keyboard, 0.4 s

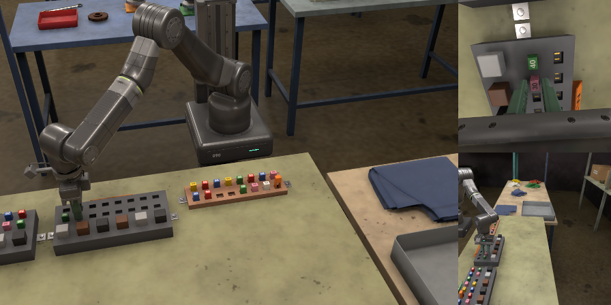R -395 908 960, 0 100 0, -22 0 98, 21. Base. Camera 971, 0 60 80, 100 0 0

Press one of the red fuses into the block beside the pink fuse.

> d40 r21 w13
